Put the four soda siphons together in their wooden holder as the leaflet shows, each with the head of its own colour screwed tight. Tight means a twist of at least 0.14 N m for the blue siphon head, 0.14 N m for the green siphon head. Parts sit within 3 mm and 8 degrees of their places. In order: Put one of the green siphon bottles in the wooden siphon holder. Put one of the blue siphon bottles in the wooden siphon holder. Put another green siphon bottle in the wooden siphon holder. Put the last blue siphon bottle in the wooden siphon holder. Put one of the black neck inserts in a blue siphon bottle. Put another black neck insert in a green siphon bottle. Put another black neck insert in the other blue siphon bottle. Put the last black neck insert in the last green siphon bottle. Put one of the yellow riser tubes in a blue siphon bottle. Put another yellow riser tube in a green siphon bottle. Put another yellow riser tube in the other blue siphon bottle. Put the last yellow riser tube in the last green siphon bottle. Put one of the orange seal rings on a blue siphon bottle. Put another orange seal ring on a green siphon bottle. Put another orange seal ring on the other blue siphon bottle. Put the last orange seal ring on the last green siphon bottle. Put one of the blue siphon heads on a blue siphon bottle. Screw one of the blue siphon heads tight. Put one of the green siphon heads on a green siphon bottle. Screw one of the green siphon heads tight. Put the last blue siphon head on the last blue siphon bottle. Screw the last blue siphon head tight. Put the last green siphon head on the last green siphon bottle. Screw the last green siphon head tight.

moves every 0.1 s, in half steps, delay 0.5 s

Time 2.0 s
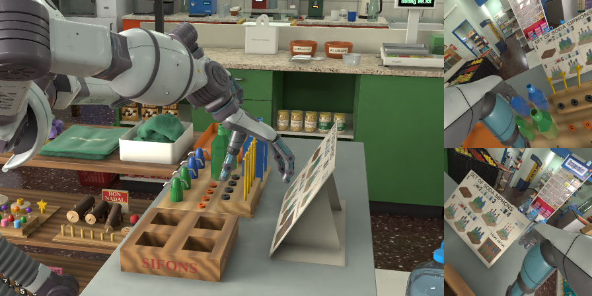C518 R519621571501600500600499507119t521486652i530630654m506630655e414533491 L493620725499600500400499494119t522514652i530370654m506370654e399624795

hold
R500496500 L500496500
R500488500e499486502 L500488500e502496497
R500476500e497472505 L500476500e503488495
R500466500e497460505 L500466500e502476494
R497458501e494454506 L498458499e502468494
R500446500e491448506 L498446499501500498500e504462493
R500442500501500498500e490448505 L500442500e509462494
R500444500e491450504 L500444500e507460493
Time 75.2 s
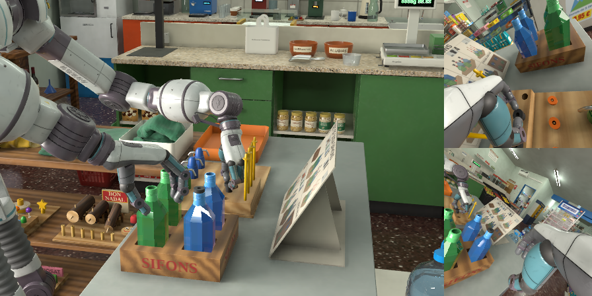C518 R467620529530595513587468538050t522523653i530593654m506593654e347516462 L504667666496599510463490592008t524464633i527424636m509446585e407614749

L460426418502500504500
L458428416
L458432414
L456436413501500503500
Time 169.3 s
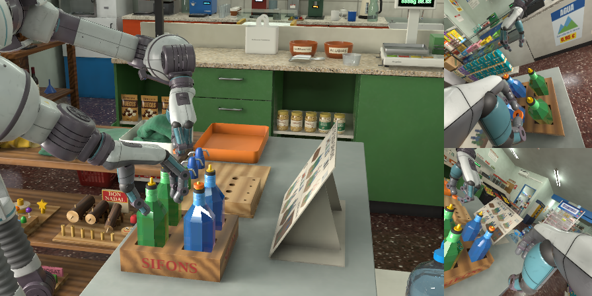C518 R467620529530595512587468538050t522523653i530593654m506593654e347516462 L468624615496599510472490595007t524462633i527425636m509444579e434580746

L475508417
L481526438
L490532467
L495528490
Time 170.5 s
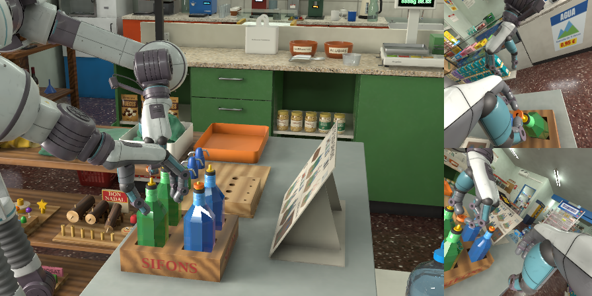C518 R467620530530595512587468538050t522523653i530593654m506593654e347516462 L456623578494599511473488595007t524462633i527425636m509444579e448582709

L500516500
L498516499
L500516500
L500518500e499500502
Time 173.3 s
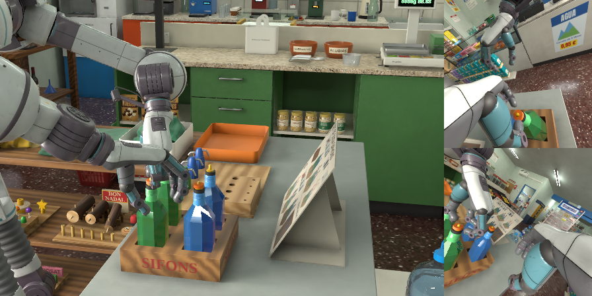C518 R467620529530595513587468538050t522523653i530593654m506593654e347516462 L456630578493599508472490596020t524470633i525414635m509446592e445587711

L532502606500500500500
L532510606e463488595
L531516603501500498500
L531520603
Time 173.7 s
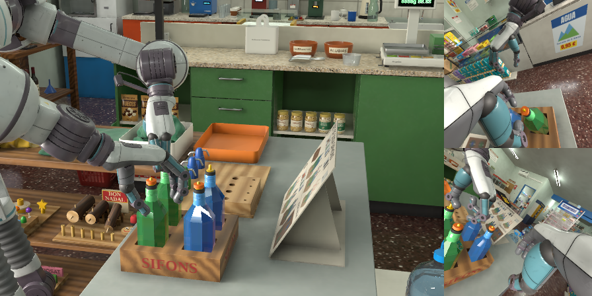C518 R467620529530595513587468538050t522523653i530593654m506593654e347516462 L458621584493599508472491596020t524470633i525414635m509445593e446583716

L531528600
L531534600500500500500
L530540598
L530542598e449498565
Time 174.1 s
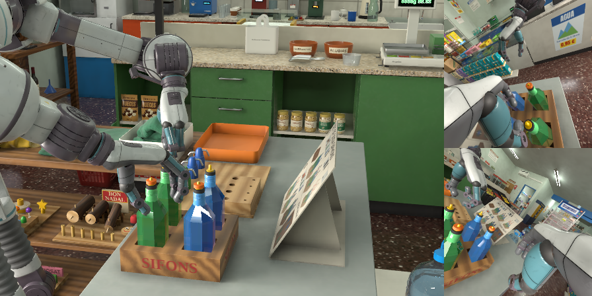C518 R467620530530595513587468538050t522523653i530593654m506593654e347516462 L464622606494600507472491596020t524470633i525414635m509445593e439581735

L528548594501500498500e451498559
L528550594e451500554
L527556591e451504547
L527558588e453504541
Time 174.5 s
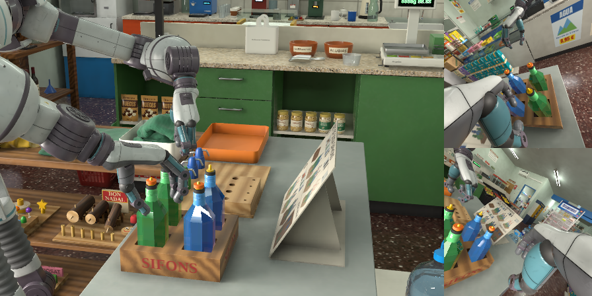C518 R467620529530595513587468538050t522523653i530593654m506593654e346516462 L471628627495600507472492596020t524470633i525414635m509445593e429580752

L526562586499500497500e456506536
L524566584
L525568583
L526568581
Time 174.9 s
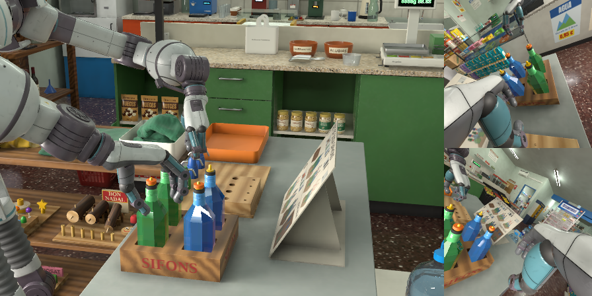C518 R467620529530595513587468538050t522523653i530593654m506593654e347516462 L477638647496600507472492596020t524470633i525414635m509445593e418580765

L523574576
L520576570
L516568553
L510560537499500497500e488512500
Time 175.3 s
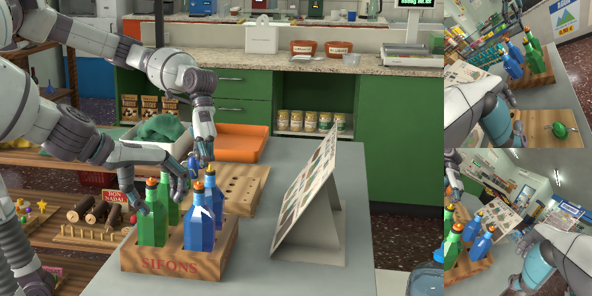C518 R467620529530595513587468538050t522523653i530593654m506593654e347516462 L482651665497600507472493596020t524470633i525414635m509445593e409582772

L505546518
L502530508
L500516500
hold
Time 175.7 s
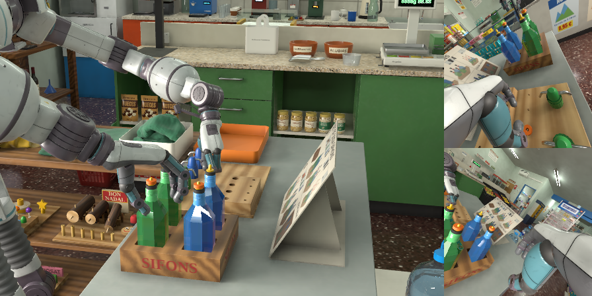C518 R467620529530595513587468538050t522523653i530593654m506593654e347516462 L487666680497600506472493596020t524470633i525414635m509445593e403585775

L501500498
hold
L498502499
L500512500
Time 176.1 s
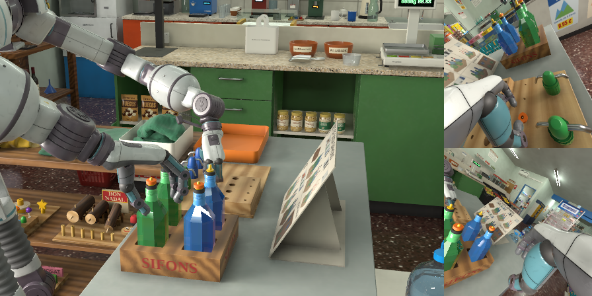C518 R467620529530595513587468538050t522523653i530593654m506593654e347516462 L488675684498600506472494596020t524470633i525414635m509445593e401588774

L500524500
L500532500
L500530500
L500524500
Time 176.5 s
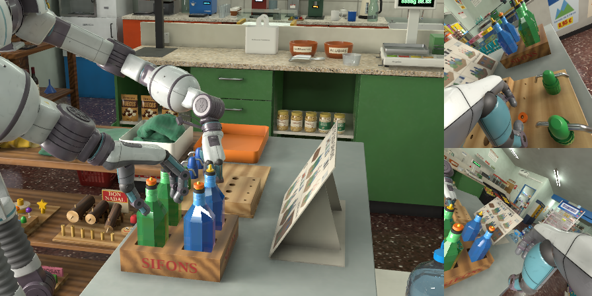C518 R467620529530595513587468538050t522523653i530593654m506593654e347516462 L488675683498600506472494596020t524470633i525414635m509445593e401588774

L500514500
L500506500
hold
Li500500501
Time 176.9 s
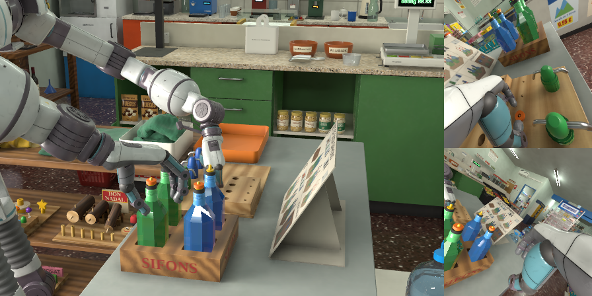C518 R467620529530595513587468538050t522523653i530593654m506593654e347516462 L488680683498600506472494596020t524470633i525414635m509445593e402590773

hold
Lt501499500i500501501
Lt500495500i500504501
hold
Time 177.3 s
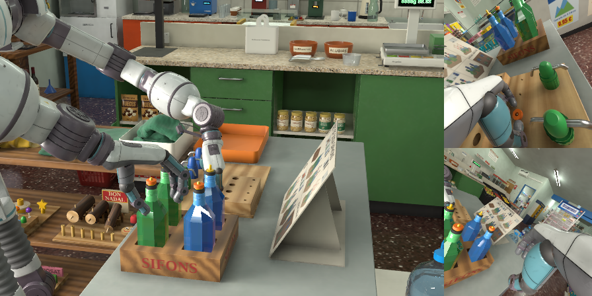C518 R467620529530595513587468538050t522523653i530593654m506593654e347516462 L488682683498600506472494596020t524470633i526414634m509445593e401592772

L501504503502500501500t500496500i500505500
Li500505500
hold
Lt500498500i500504500
Lt500498500i500504500
Lt500497500i500504500
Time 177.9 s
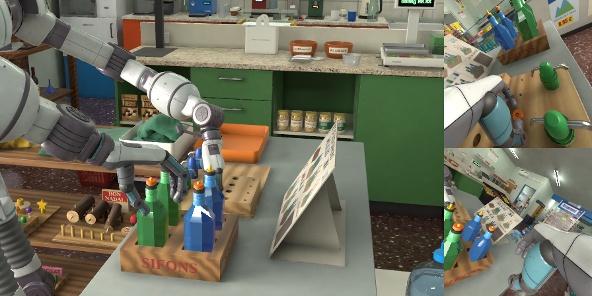C518 R467620529530595513587468538050t522523653i530593654m506593654e347516462 L488682683498600506472494596015t524467633i526417635m509445593e401592772

Lt500497500i500504500
Lt500501500i500501500
Lt500499499i500502499m500500498
L499500502m500501496
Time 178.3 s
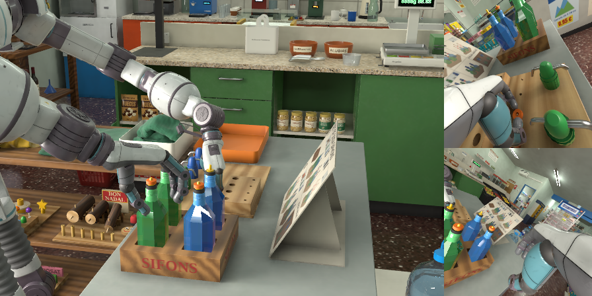C518 R467620529530595513587468538050t522523653i530593654m506593654e347516462 L488682683498600506472494596010t524464633i526421635m509445593e402592772

L499484502t501497499i501503499
L499464497m500500496
L502436482t500497499i500504499m500500496
L500420462502500501500t500496499i500504499m500500496e521470504
L502412444t500495499m500500496e531468496
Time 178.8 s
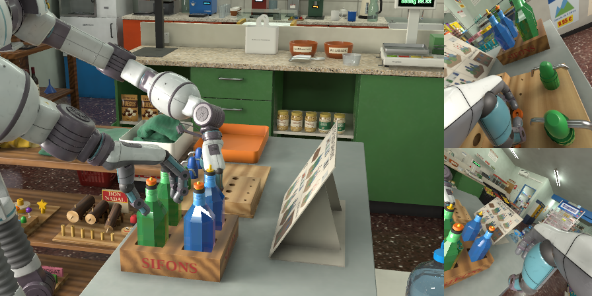C518 R467620529530595513587468538050t522523653i530593654m506593654e347516462 L488682683498600506472493596008t524463633i526423635m509445592e402592772

L503414433t500494498i501505498m500500496
L504416427502500501500i501506498m500500497
L502422426m500499497
L502424423501500503500
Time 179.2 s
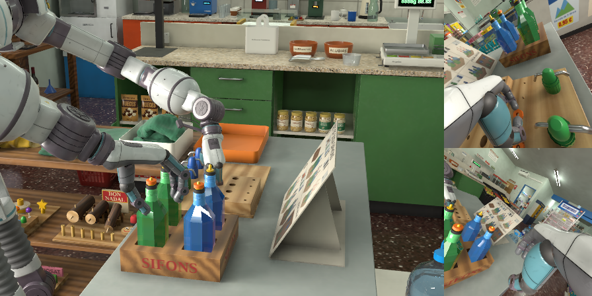C518 R467620530530595513587468538050t522523653i530593654m506593654e347516462 L488675682498600506472493596007t524462633i527424635m509446587e402589773

L503424421501500503500
L503428417e555478459
L505430415502500501500
L503432414
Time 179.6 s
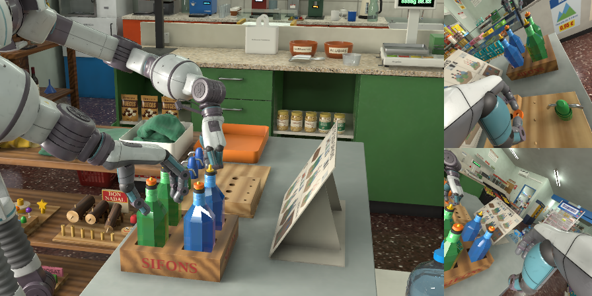C518 R467620529530595513587468538050t522523653i530593654m506593654e347516462 L489657669498600508472492596006t524462633i527424635m509446582e409584771

L502436411m500499499
L502442408502500501500
L504446405
L506450402e556478427
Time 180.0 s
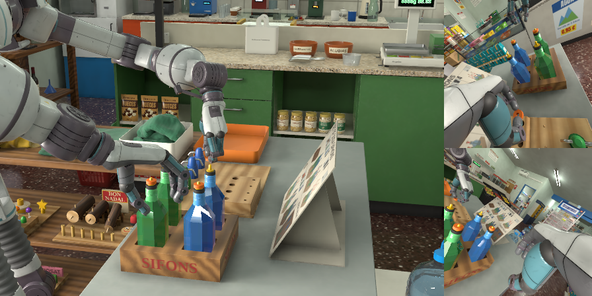C518 R467620529530595512587468538050t522523653i530593654m506593654e347516462 L489642653496600508472491595007t524462633i526424636m509445580e419580764

L504456401e554478423
L503464400502500501500e549482420
L502478404e543490418
L503496421
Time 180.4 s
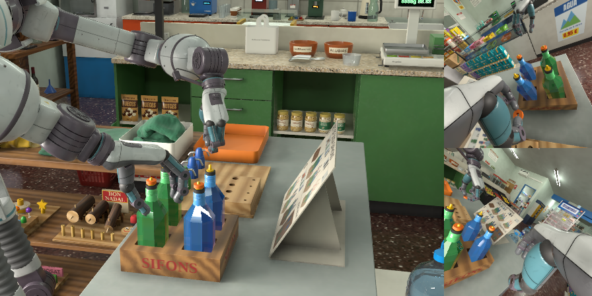C518 R467620529530595512587468538050t522523653i530593654m506593654e347516462 L490628635496599510472489595007t524462633i526424636m509444579e431577752

L502516442
L501528469
L501524491
L501516503500500500500
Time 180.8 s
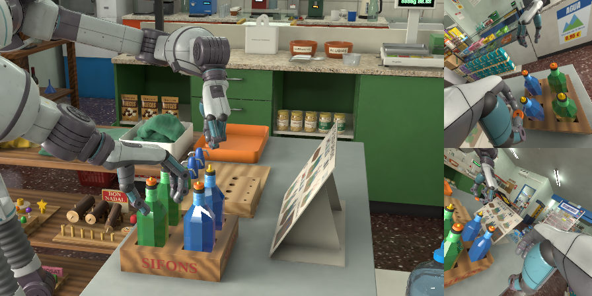C518 R467620529530595512587468538050t522523653i530593654m506593654e347516462 L491619614495599511472488595007t524462633i526424636m509444579e442573736

hold
hold
hold
L500512500499500502500
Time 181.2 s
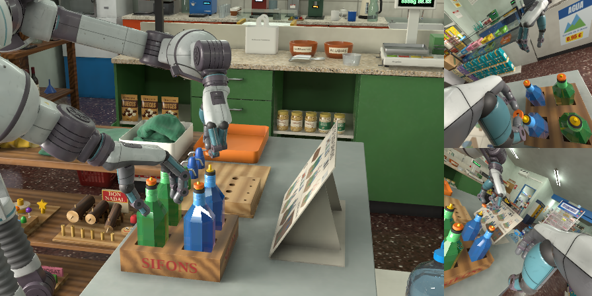C518 R467620529530595513587468538050t522523653i530593654m506593654e347516462 L491621601494599512472487595007t524462633i526424636m509444579e447574725

L500522500497500505500
L500524500
L500518500
L500514500
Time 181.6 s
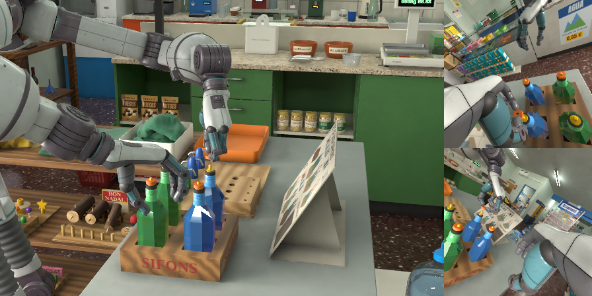C518 R467620529530595512587468538050t522523653i530593654m506593654e347516462 L491623601494599512472487595007t524462633i526424636m509444579e446575724

L500516500
L500514500
L500516500
L500510500
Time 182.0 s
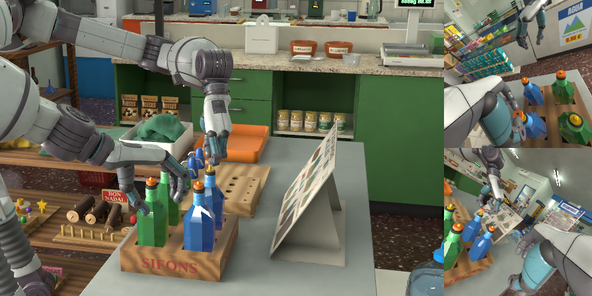C518 R467620529530595513587468538050t522523653i530593654m506593654e347516462 L491626601492599510472488595007t524462633i526424636m509444579e445577724

hold
L500500500
hold
Lt501495499i501505498
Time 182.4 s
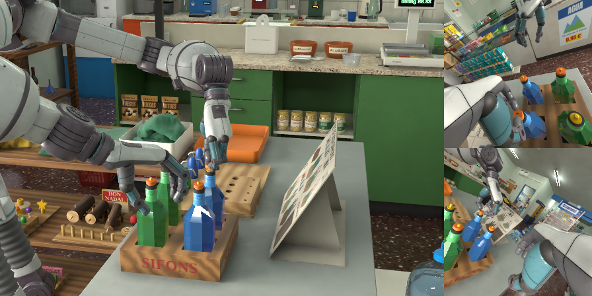C518 R467620529530595513587468538050t522523653i530593654m506593654e347516462 L491629601492599510472488595007t524462633i526424636m509444579e445579724

Lt500498499i500502499
Lt500501500i500499500
hold
Lt500501500i500498500
Lt500502500i499496500m500501503
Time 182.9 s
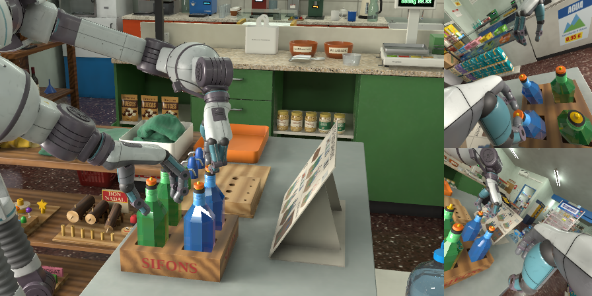C518 R467620529530595513587468538050t522523653i530593654m506593654e347516462 L491631601492599510472488595007t524462633i526424636m509444579e445580724

Lt500505500i499493500m500502508
Lt500508500i499492500m500502509
Lt500505500m500500508
Lm500500506
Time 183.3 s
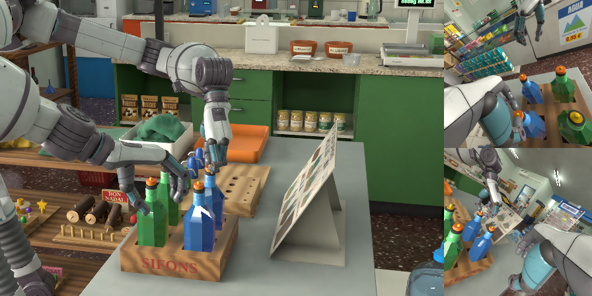C518 R467620529530595513587468538050t522523653i530593654m506593654e347516462 L491631601492599510472488595008t524463634i526424636m509444579e445580724

L500496500
L500480500m500500502
L501462506
L501454532e499470531
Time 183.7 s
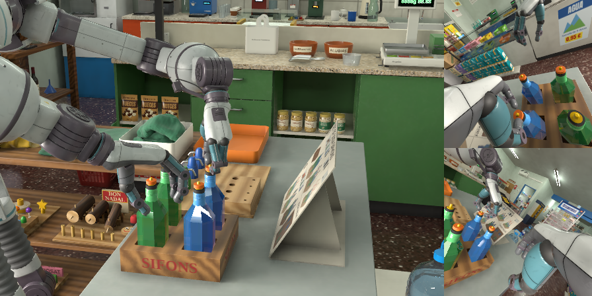C518 R467620529530595513587468538050t522523653i530593654m506593654e347516462 L491631601492599510472488595016t524468634i525417636m509446586e445580724

L498460563
L497478593498500499500
L498500610
L501516617498500499500
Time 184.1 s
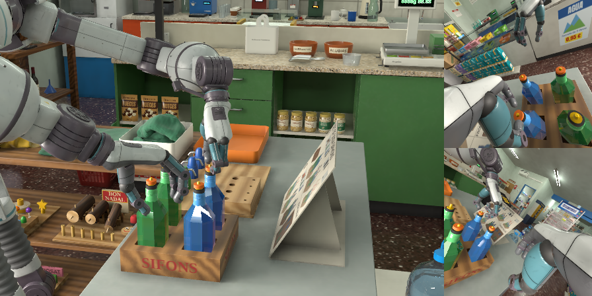C518 R467620529530595513587468538050t522523653i530593654m506593654e347516462 L491629601492599510472488595019t524470634i525414636m509446592e445579724

L500524614e447500587
L500530612500500500500
L501536610500500500500
L499548609500500500500
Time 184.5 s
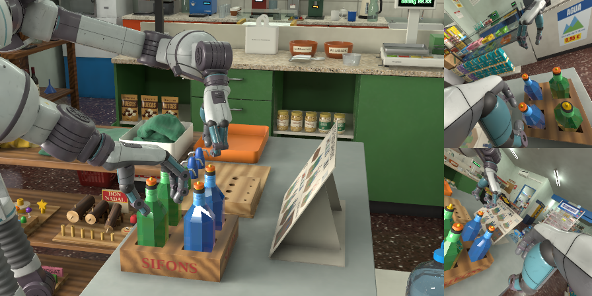C518 R467620529530595513587468538050t522523653i530593654m506593654e347516462 L491621612493599510472489595019t524470634i525414636m509446592e442575735

L500550607
L500558604501500498500e442506558
L500562600499500497500e443504552
L501566595
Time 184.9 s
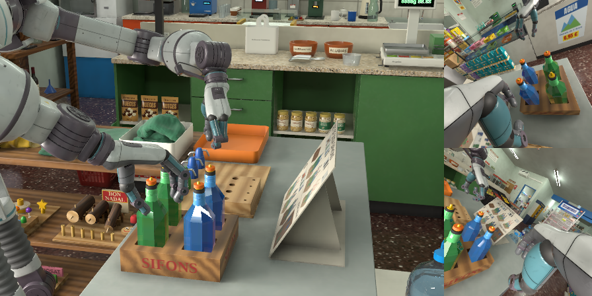C518 R467620529530595513587468538050t522523653i530593654m506593654e346516462 L491626636494599509472490595019t524470634i525414636m509446592e431575753

L500568593
L498574592500500500500
L499576590499500497500
L500578585
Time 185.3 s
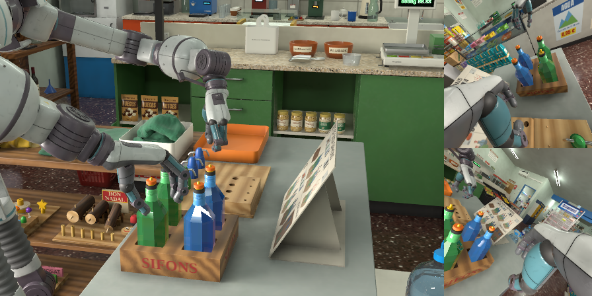C518 R467620529530595513587468538050t522523653i530593654m506593654e346516462 L491636659495600508472491596019t524470634i525414636m509446592e418578767

L499580580e465512518
L499576561498500499500e476514508
L501568543e483518504
L500552522
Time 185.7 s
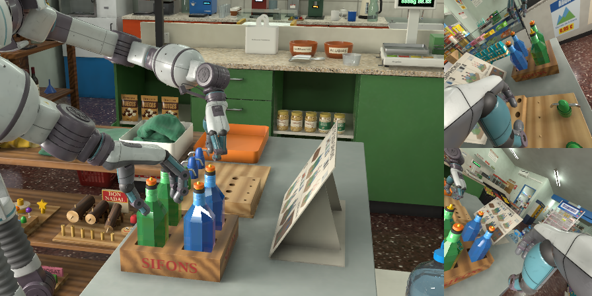C518 R467620529530595513587468538050t522523653i530593654m506593654e347516462 L491651678496600507472492596019t524470634i525414636m509446592e406580775

L499538509
L502514501
L500506500
hold
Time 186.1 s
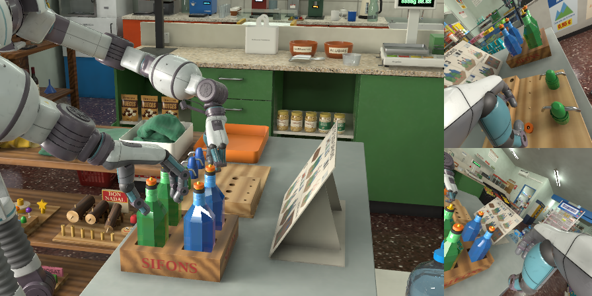C518 R467620529530595513587468538050t522523653i530593654m506593654e347516462 L491667694497600506472493596019t524470634i525414636m509446592e399584779

hold
L500520500
L500538500
L498540499
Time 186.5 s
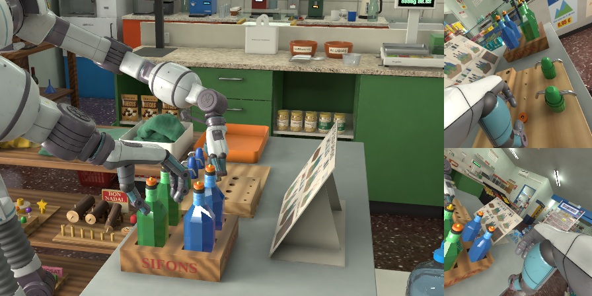C518 R467620529530595513587468538050t522523653i530593654m506593654e347516462 L491675697497600506472494596019t524470634i525414636m509446592e398587778

L503524499501500498500
L501512498
L498506499
Li500499500
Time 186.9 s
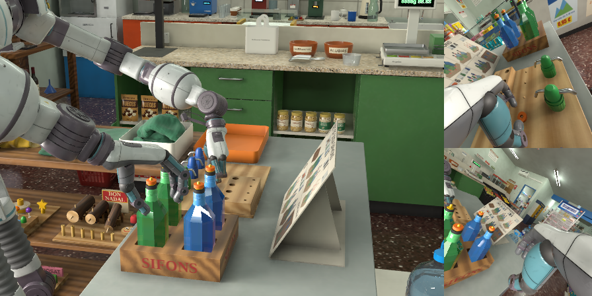C518 R467620529530595513587468538050t522523653i530593654m506593654e347516462 L491678697498600506472493596019t524470634i525414636m509446592e398587777

hold
Lt500498500i500502500
Lt500495500i500504501
hold
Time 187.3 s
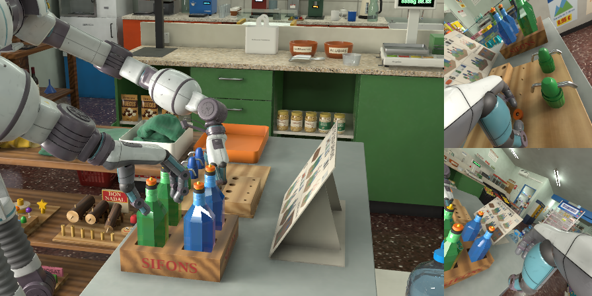C518 R467620529530595513587468538050t522523653i530593654m506593654e347516462 L491682697498600506472493596019t524470634i525415635m509446592e398590776

Li500505500
Lt500498500i501505500
Li501505500
Lt500498499i501505500
Lt500497499i500505500
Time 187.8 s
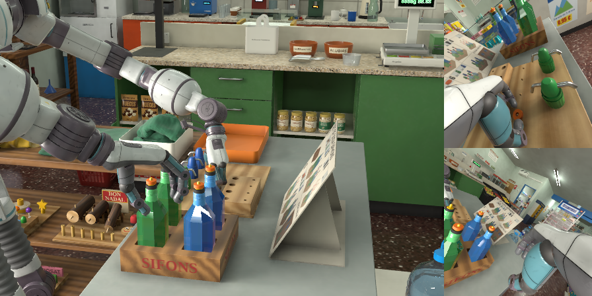C518 R467620529530595513587468538050t522523653i530593654m506593654e347516462 L491682697498600506472493596015t524467634i525417635m509446592e398590776

Lt500497500i500505500
Lt500501500i500501500
Lt500499498i500502498m500500498
Lm500500496
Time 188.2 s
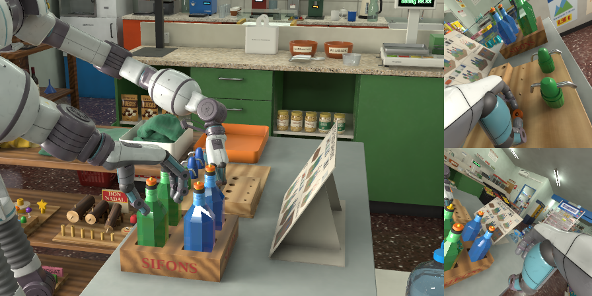C518 R467620529530595513587468538050t522523653i530593654m506593654e347516462 L491682697498600506472493596009t524464634i527422635m509446592e398590776

L500498500t501496499i501504499
L500480500m500500496
L499458494m500500496
L493430477t500496499i500505498m500500496e503468514
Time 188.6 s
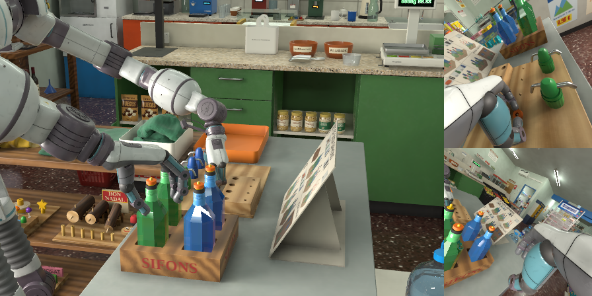C518 R467620529530595513587468538050t522523653i530593654m506593654e347516462 L491682697498600506472493596008t524463633i526424636m509446592e398590776

L486412455t500495499i501505498m500500497e510464511
L481406438502500501500t500494498i501506497m500500497e515466507
L477414428t500493498i501507497m500500497
L477418421501500503500
